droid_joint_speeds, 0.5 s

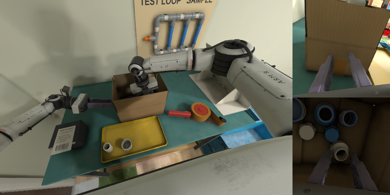R joints 89 19 -104 83 -92 88 64, 482 -123 864, -5 -21 -98, 1 -98 21, 43. L joints 56 38 -75 55 -27 74 -88, 520 101 887, -7 -97 -24, -95 -1 32, 35. Torso joints 373. Base. Head -14 50. Camera 145 -19 1338, 62 -16 -77, -24 -97 0

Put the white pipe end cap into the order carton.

[0.36, 0.04, 0.15, 0.06, 0.30, 0.31, -0.03, 0.67, 0.00, 0.00, 0.00, 0.00, 0.00, 0.00, 0.00, 0.73, -0.001, 0.000, 0.000, 0.000, 0.00, 0.00]
